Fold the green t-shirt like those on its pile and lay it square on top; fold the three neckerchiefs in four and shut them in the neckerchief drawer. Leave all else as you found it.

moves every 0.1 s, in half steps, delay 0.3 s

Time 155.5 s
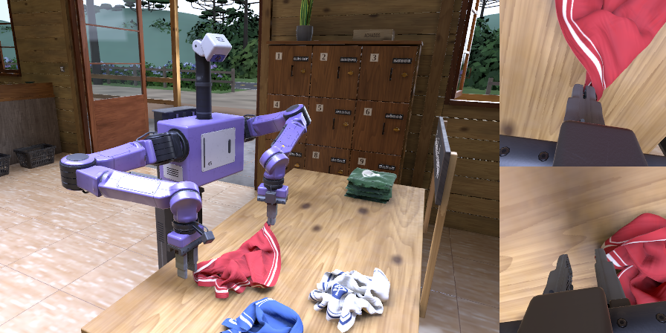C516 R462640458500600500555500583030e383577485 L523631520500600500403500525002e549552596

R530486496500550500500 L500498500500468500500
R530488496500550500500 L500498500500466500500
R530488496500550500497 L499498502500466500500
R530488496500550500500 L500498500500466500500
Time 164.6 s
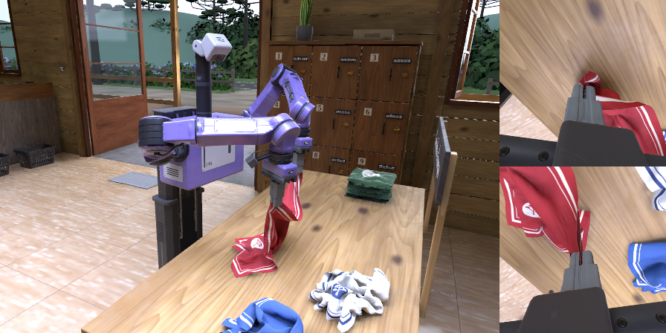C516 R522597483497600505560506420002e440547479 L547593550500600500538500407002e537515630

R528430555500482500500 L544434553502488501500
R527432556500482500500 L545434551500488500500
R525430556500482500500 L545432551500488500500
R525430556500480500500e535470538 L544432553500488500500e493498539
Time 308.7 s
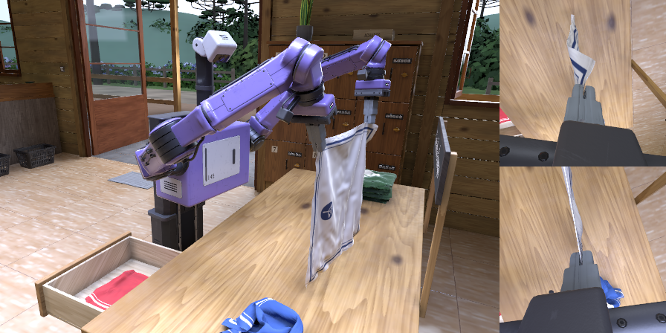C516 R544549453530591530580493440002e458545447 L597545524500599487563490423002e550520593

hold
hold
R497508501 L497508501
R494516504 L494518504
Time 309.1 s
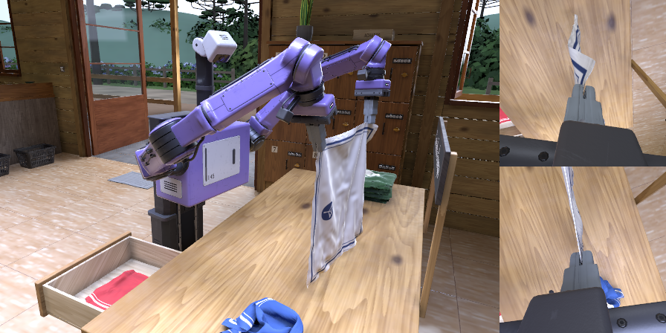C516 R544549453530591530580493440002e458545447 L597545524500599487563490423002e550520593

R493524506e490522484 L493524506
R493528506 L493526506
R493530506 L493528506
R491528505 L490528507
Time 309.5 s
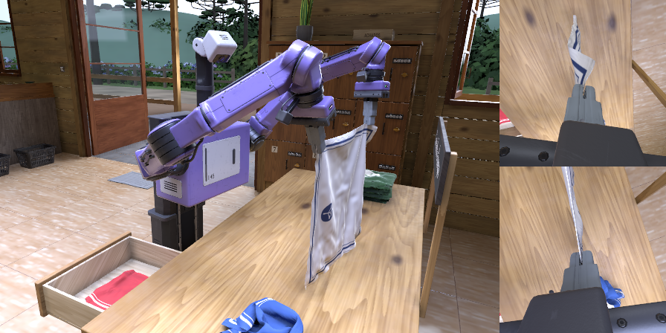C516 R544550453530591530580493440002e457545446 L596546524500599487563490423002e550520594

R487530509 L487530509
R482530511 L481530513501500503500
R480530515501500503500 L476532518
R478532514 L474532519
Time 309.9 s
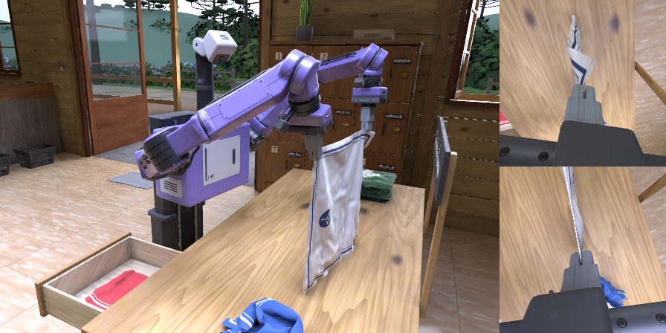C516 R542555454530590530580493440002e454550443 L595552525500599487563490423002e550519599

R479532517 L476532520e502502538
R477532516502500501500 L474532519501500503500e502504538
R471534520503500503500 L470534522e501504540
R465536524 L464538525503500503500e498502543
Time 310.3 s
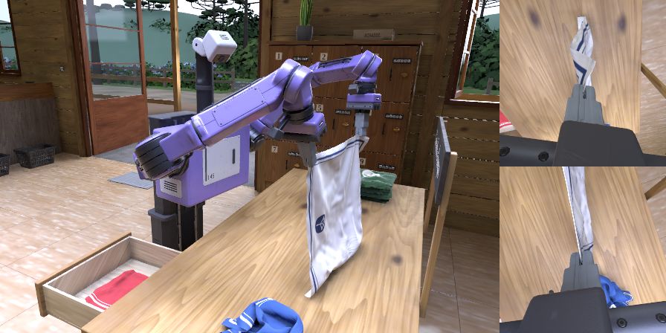C516 R539561456530591530580494440002e450553440 L591557528499599488564491423002e550519605

R461538528503500503500 L460538530e496502547
R460538530 L457538531503500503500e496504547
R460538530503500503500 L457538531
R460538530503500503500 L457540531503500503500
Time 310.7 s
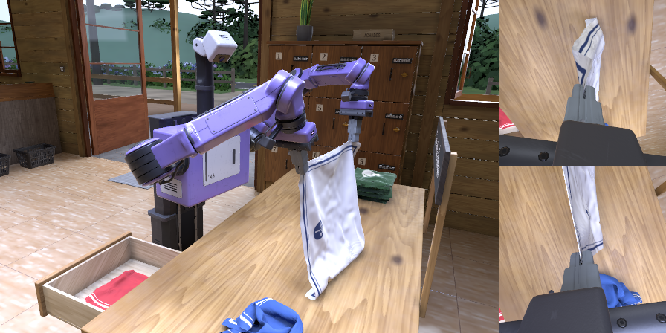C516 R534566460529591531580495440002e444556438 L586563531497599489564493423002e550519612

R459540527503500503500 L457540531503500503500
R459540527503500503500e465524490 L457540531503500503500
R459540527503500503500e467528491 L457540531503500503500
R457538531502500505500e466522493 L455540530502500505500
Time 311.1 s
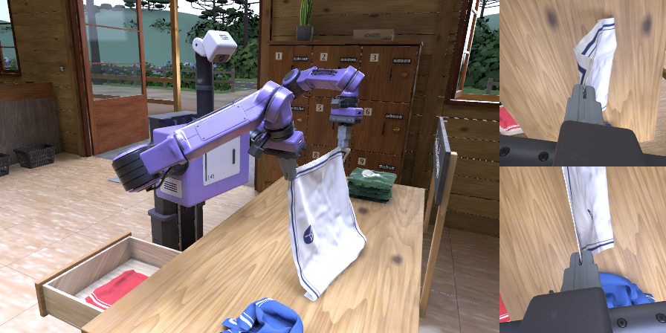C516 R529572464527591532580497440002e440558437 L580568536496599490564494423002e549520618

R450540537505500509500 L448542536505500509500
R441542541508500512500 L441542543508500512500e497512536
R434544547511500514500 L434544549511500514500e497514536
R431544550512500517500 L431544550512500517500e496514533
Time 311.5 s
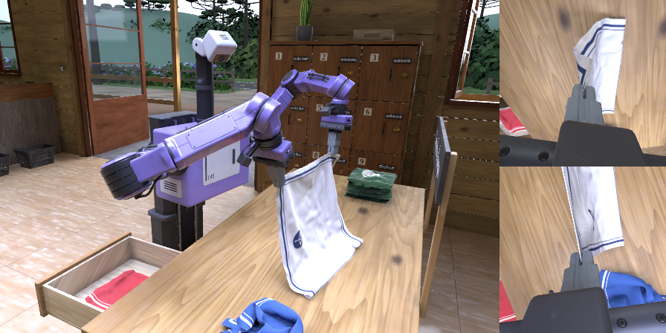C516 R522578469526591533580499440002e434562435 L573575541494599491564497423002e549521624

R431544550514498517500 L429544549514500517500e496514533
R431544550514498517500 L431544550514500517500
R431544550514500517500 L431544550512502517500
R431542550512500517500 L431542550512502517500
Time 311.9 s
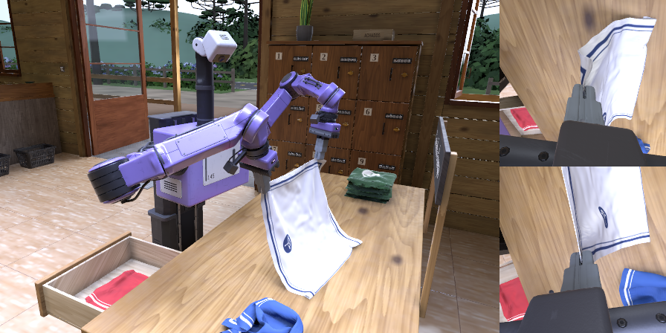C516 R510586478518590539579510440002e425566435 L561583550486599497564507424002e548524632

R437534546512500517500 L435534545512500517500e500518529
R444526540510500516500 L443526542512500517500e506522525
R450520537510500516500 L450520537510500516500e510524522
R454518534510500516500 L453518536510500516500e511524520
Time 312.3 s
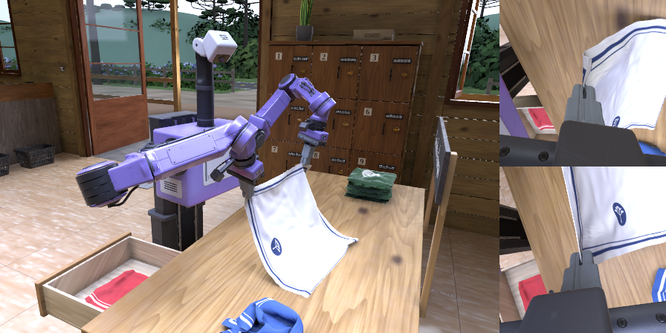C516 R501593485511589545578520441002e419567435 L552589557478597503563517424002e547525636

R454516534510500516500 L451518535511500514500e511524520
R451516535511500514500 L451516535511500514500e511526520
R451514535509500513500 L452516533511500514500e511526520
R455514532509498513500 L455514532509500513500e508524517
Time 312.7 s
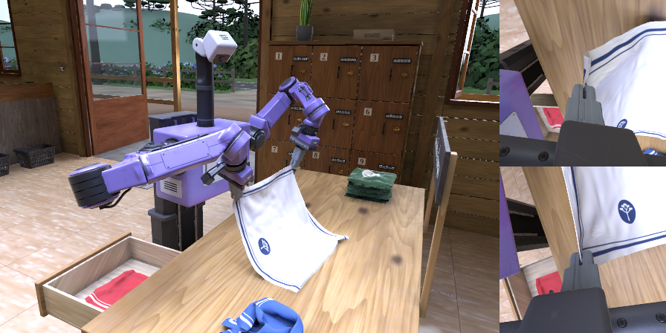C516 R493596491504587550576530443002e414569436 L543593563470595509561527425002e548529640

R468510523507498510500 L468510523507500510500
R481506513 L483506514504500506500
hold
hold
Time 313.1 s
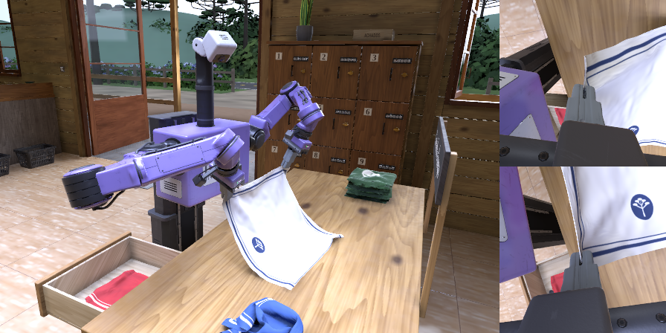C516 R485598497497584555574538445002e410570437 L536595568463592514559535427002e550533643

hold
hold
hold
hold
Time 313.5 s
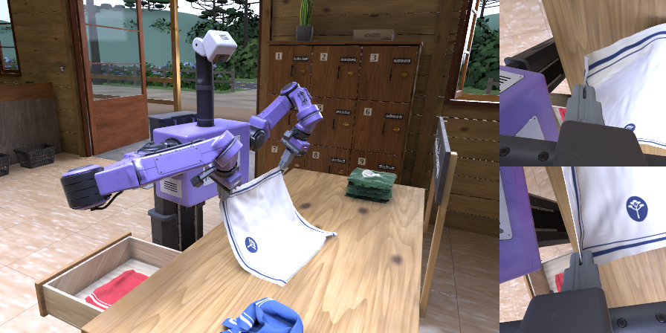C516 R484599498496583556574540445002e409570437 L534596569461591515558537428002e550534644

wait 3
R519480487497500497500 L517478486497500497500
R536458475494500493500 L537458473495500491500
R552442462492500490500 L552440462491500487500e491472476
R556436460491500487500 L559436459491500487500e492472474
R559436459489500486500 L559434457489500486500e493474472
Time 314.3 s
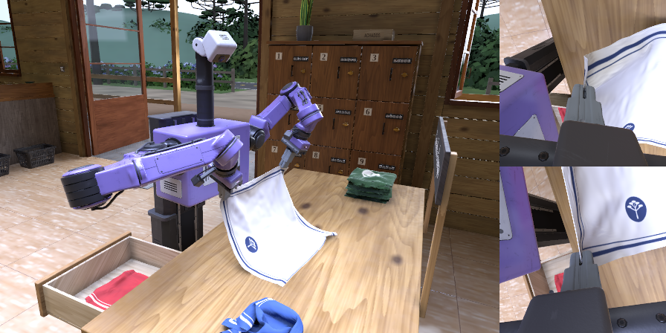C516 R485598497497584555574539445002e410570437 L536594569462591515559536427002e550534644

R558434461490500484500 L559434457489500486500e492472470
R559434459490502484500 L559434457490500484500e493472468
R559434459490502484500 L559434459490500484500e494472466
R559434459489500486500 L559434457491500485500e494472466
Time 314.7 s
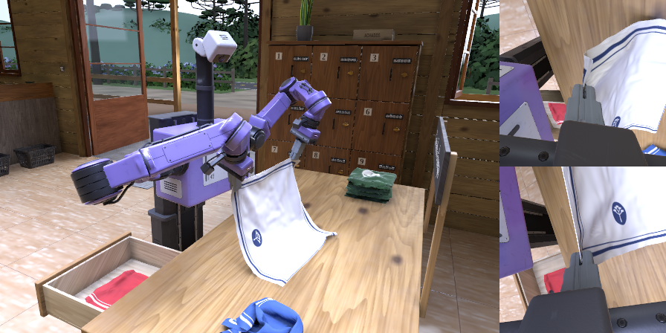C516 R495586489503587549577530443002e418565436 L546583561470595509561526425002e548528639

R559434459489500486500 L559434457491500487500e495474463
R559434459491500487500 L562434456491500487500e497476459
R561434458491500487500 L563432454489500486500e498478457
R562434456491500485500 L566432453491500487500e499480453
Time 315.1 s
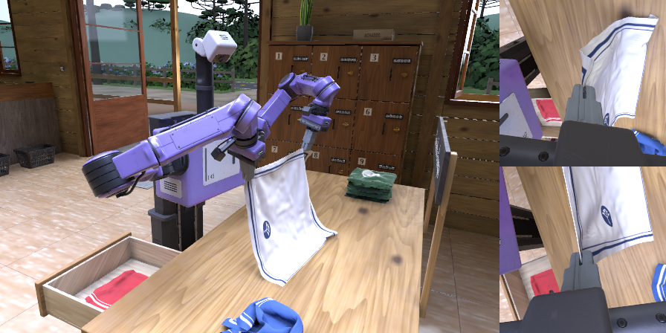C516 R504576482510589544579520442002e425560436 L556572554478597504563517424002e547523633

R563434454491500487500 L566432453491500487500
R563434454491500487500e551472513 L566434453491500487500
R562434456491500487500e551472514 L566434453489500486500
R562434456491502485500e550472516 L566434453489500486500
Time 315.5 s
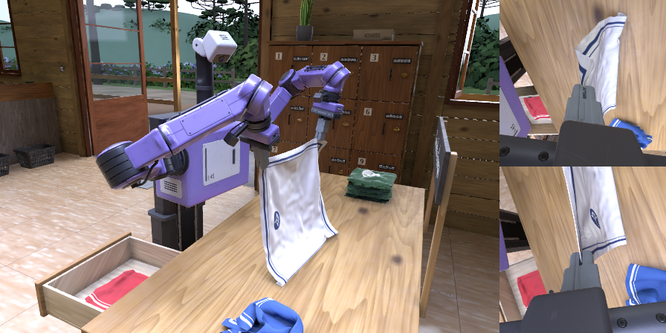C516 R513566476516590541580513441002e431557436 L565562547484599499564510424002e547521627

R561436458491502487500e553470520 L565434455491500487500
R555448461492502488500 L559448459492500488500
R549462465493500490500 L550462463
R544474467494500493500 L544472467495500491500
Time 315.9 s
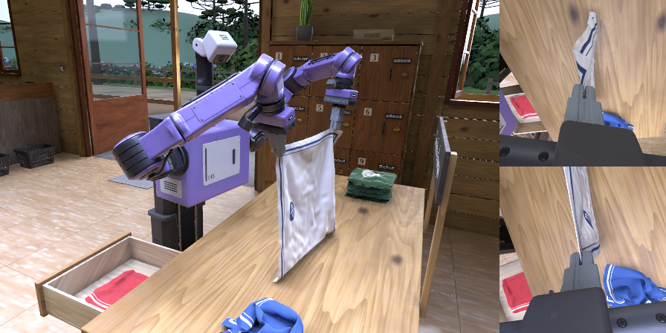C516 R523555468522591536580504440002e440552439 L575552539490599494564501423002e547518618

R542478471494500493500 L540478470496500494500
R541480473 L542478471496500494500
R539480472496500494500 L542480471496500494500
R540480470496500494500 L542480471496500494500
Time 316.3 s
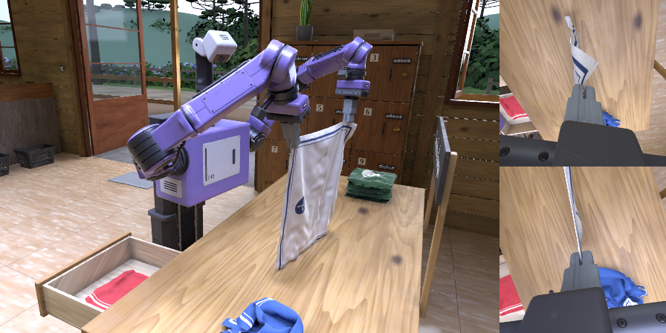C516 R532549462527591533580498440002e448547442 L584545533496599490564495423002e547517607

R540480470496500494500 L539480472496500494500e512512455
R536484475495500496500 L533486476495500496500e512514459
R530492478 L528492478e511514467
R525498483497502497500 L525496483497500497500e507512470
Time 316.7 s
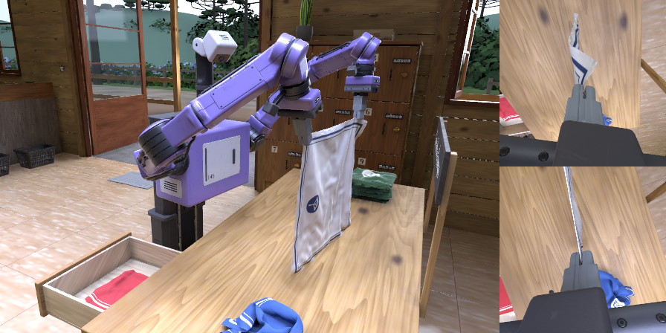C516 R538545457529590531580495441002e454545445 L591542528498599489564492423002e548518599

R523498484 L523498484
R521500483 L521498483
R520498485499500497500 L520500485499500497500
R516500490 L514500489
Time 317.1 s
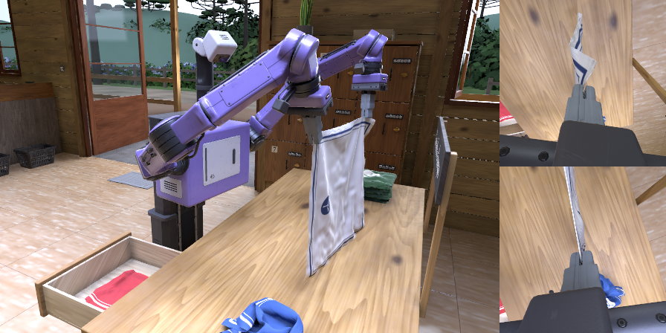C516 R542544454530591529580493441002e458544447 L595541525500599487564490423002e549519595

R509500495
R503500499498500499500
L500498500
hold
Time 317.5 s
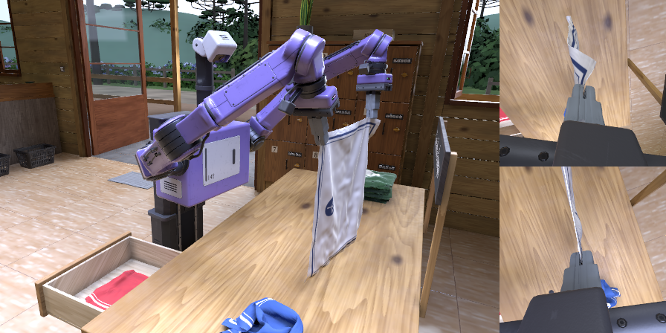C516 R545545452531590529580492440002e461543449 L598541523501599487564489424002e550521590

hold
hold
hold
hold
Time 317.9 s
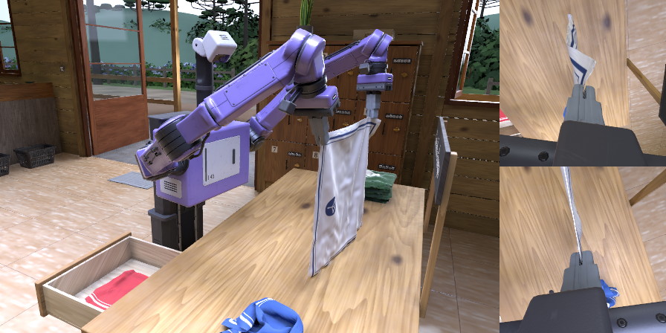C516 R545544452532590529580491440002e461543449 L598540523501599486564489424002e550521590

hold
hold
L500500500
hold
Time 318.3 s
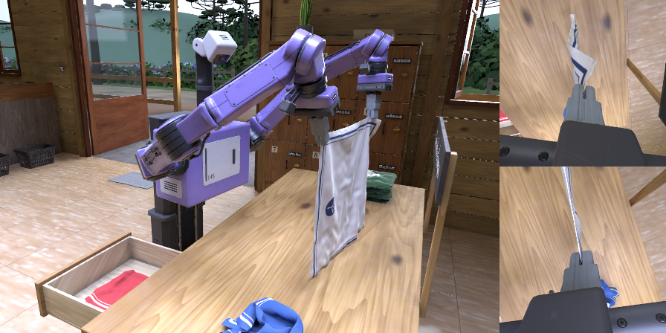C516 R545544452532590529580491440002e461543449 L598540523501599487564489424002e550521590

hold
hold
hold
hold
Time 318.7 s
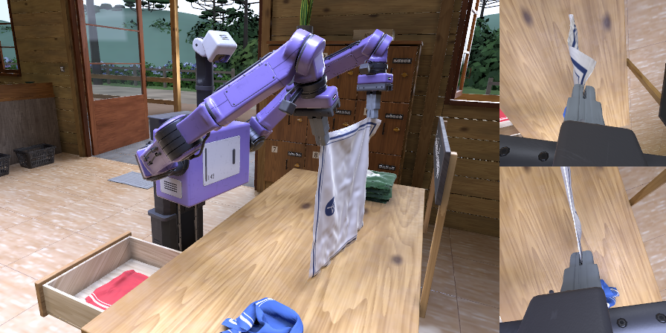C516 R545545452532590529580491440002e461543449 L598541523501599487564489424002e550521590

hold
R507502494496500494500 L507502494495500496500
R516504490493500490500e505516494 L516504490492500490500
R523506484489500486500 L523506484489500486500
R525506483488500483500 L525506483488500483500
R525506483488500483500 L525508483488500483500
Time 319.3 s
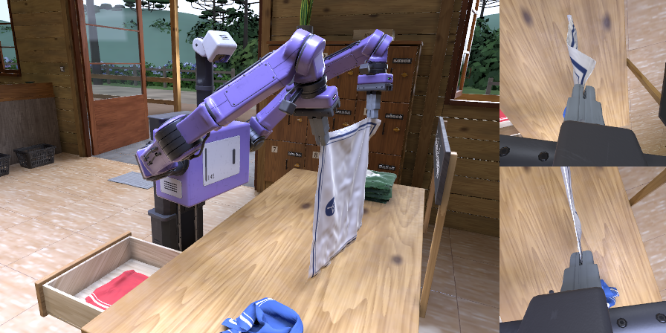C516 R546545451533590528580490440002e461544449 L599541522502599486563488424002e550521590

R524506482489500482500 L525506483488500483500
R524506482488500483500 L524506482488500483500
R524508482488500483500 L524506482488500483500
R517512488 L517512488491500487500
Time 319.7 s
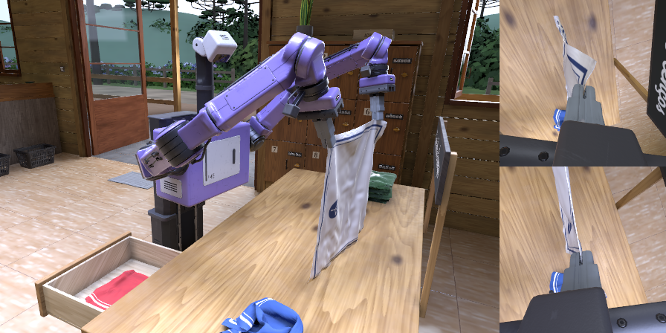C516 R549546449539589523579481441002e461547447 L602542520509598480562479425002e551521593

R507518494 L506516496
R497520501 L499520502
R494522504499500497500 L494522504e506504520
R494522504 L494524504e508504517
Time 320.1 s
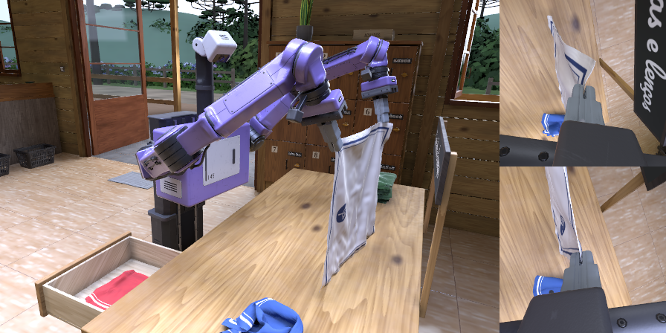C516 R553547446546587517577470443002e461549446 L606543517517595474560469426002e551521595

R494522504 L494522504e507504519
R489518510502500501500 L487518509
R480516515 L478514514502500501500
R473510521e478514486 L473510521
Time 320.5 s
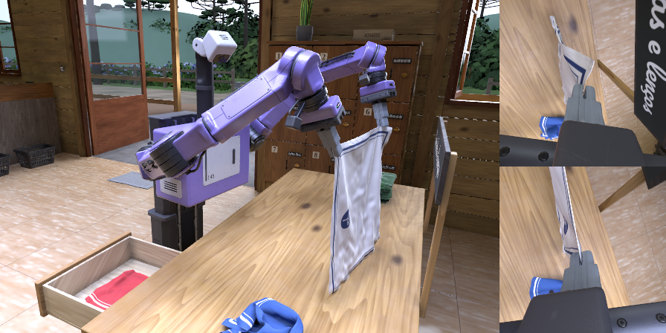C516 R552551446548586516576468443002e458553443 L605547517519594473560467427002e552521600

R468508523501500503500 L468508523501500503500
R468508523 L468510523501500503500
R468512523 L468510523
R462512529503498503500 L463512527503500503500
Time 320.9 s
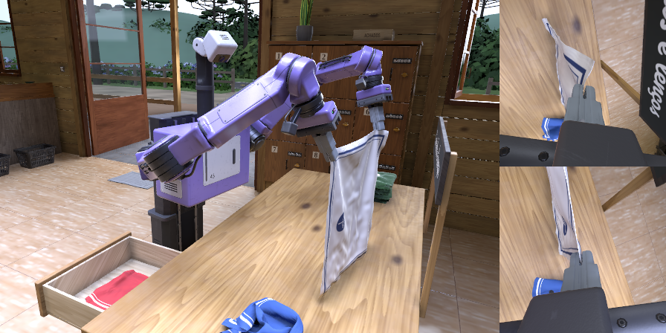C516 R550553449548586517576469443002e454555441 L602550519519595474560468426002e551520605

R454512534504498506500 L454512534504500506500e490498542
R445512539506500507500 L447512539506500507500e489500543
R442514539507500510500 L443512542507500510500e488500545
R442516539508500510500 L441516541508500510500e487498542
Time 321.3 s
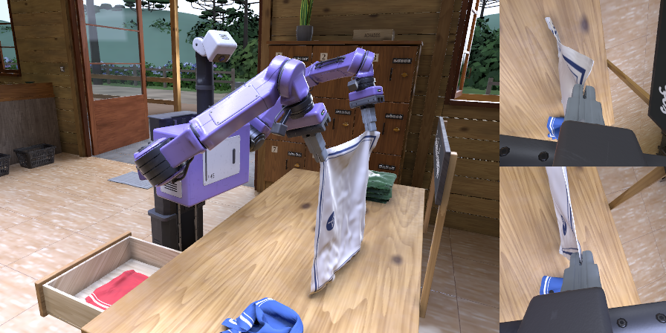C516 R545555452547587517576470443002e451556440 L598551523518595474560469426002e550519609

R444520540509500513500 L441520543509500513500
R444524540511500514500 L441526543510500516500
R444526540510500516500e470508493 L441528543510500516500
R444530540510500516500 L441532541510500516500
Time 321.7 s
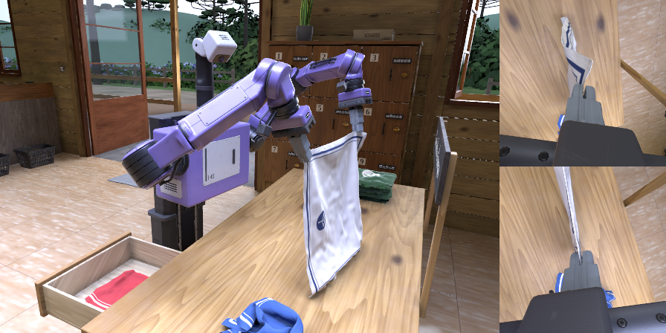C516 R536557458543588520578475442002e444556438 L589553529514596477561474426002e548519617

R447534539510498516500 L444536540511502514500
R448538536510498516500 L445540539511500514500e497508531
R448540536511500514500 L447540539511500514500
R450542537511500514500 L445542539510500516500
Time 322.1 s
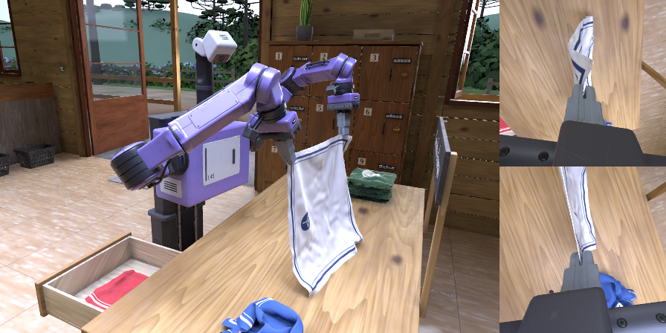C516 R526562466535590526579486440002e437558436 L578558537505598483563484424002e546519624

R450542537511500514500 L447542539510500516500
R450546537510500516500 L447546539510500516500
R448548536510500516500 L448550538510500516500e501514527
R448552536512500517500 L448552538512500517500e504516524
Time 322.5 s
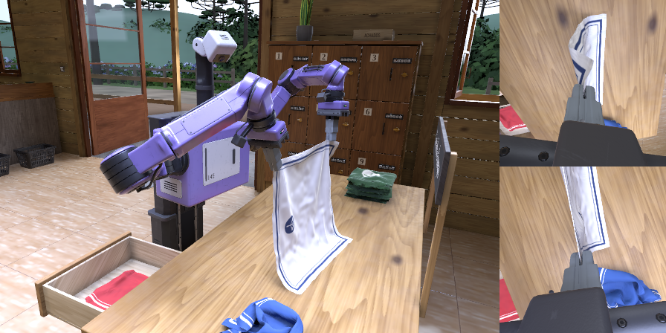C516 R518568472529591531580496440002e431560436 L570565543497599489564493423002e545520629

R448554536512500517500 L448554538512500517500e505516522
R450554537512498517500 L448554538512500517500e504516520
R450554537512498517500 L448554536512500517500e507518519
R450552537512500517500 L448554536512500517500e510520518
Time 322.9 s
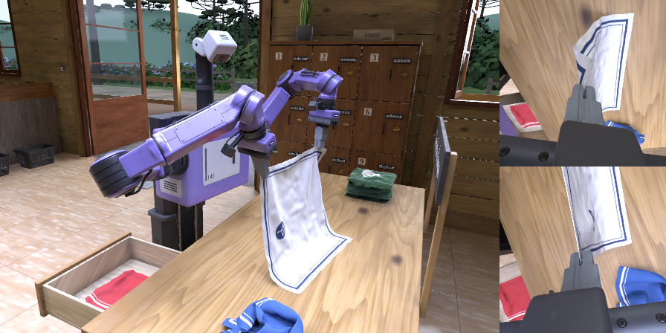C516 R510576478521591537580506440002e425563435 L561573550489599495564503423002e545522634

R448552536511500518500 L449554538512500517500e510520518
R448548538511500518500 L447548539512502517500e511522520
R445542539513500519500 L444542540512500517500e510524522
R444538540514500517500 L444538540513500519500e512528521
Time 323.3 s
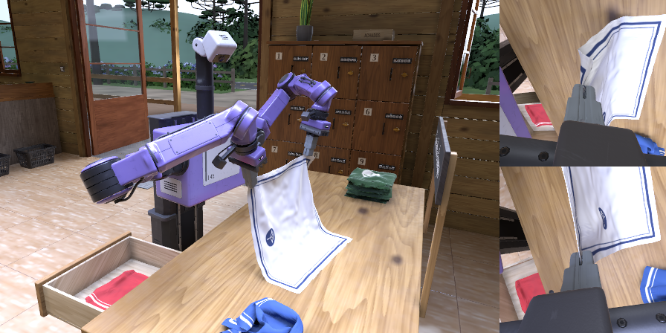C516 R502585484513589543579517441002e420566435 L553582556480598501563514424002e546526637

R441536541512500517500 L444536540513500519500e512528521
R441536541512500517500 L444536540513500519500e512528521
R447532539512500517500 L445534539512500517500e511526520
R461524528 L461524528e507520514
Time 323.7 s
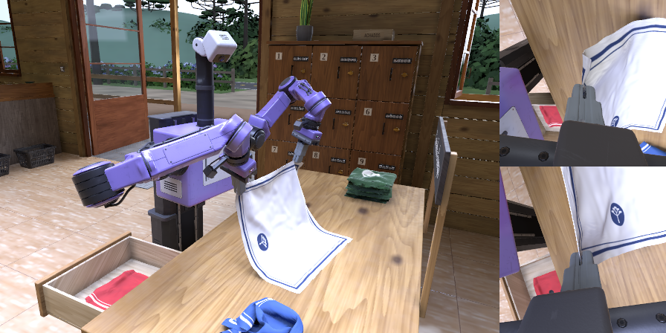C516 R495591489505587548577527442002e416568436 L545588561472596507562524425002e548529640

R477512516506498507500 L477512516
hold
hold
R500500500
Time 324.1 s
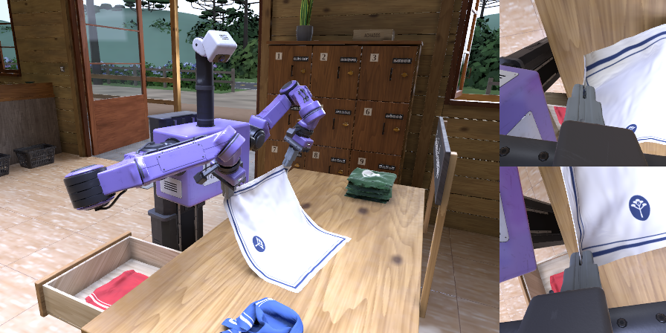C516 R486597496498584554574538444002e411570437 L536594568463592514559535427002e550533643

hold
hold
hold
L501500498
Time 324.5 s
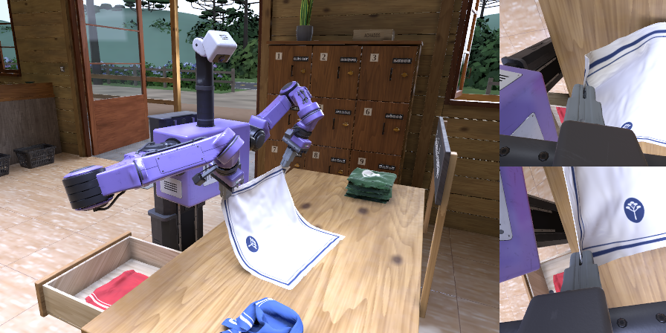C516 R485597496497584555574539445002e411571437 L536594568463592514559535427002e550534644

hold
hold
R500500500
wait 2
R513510491501500503500 L513510491501500503500
R524518482503500503500 L527518479503500503500
R536526475502500505500 L539524472505500504500
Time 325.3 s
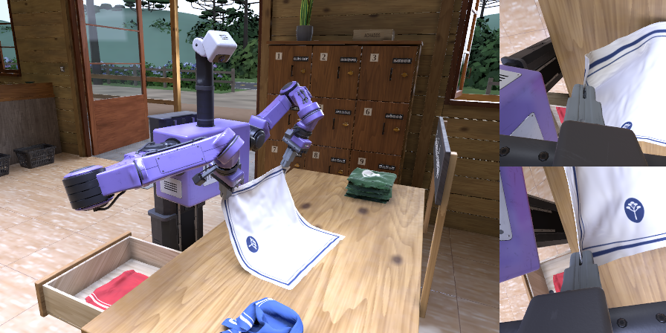C516 R485597496497584555574539445002e411571437 L536594568463592514559535427002e550533643

R539530472504502506500 L545526468505500504500
R539530472 L545526468504500506500e529498452
R537530473503502503500 L545528468e531502452
R538534471503500503500e533518495 L545534468503500503500e531506451
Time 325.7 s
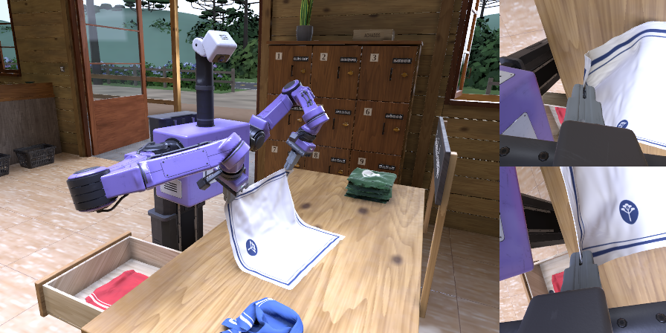C516 R489600494495583556573541446002e413571436 L540597565461591516558537428002e551532639

R540540470503500503500 L545542468503500503500
R540546470503500503500 L546548466503500503500
R543548469503500503500 L546550466503500503500
R540548470503500503500 L545550468503500503500
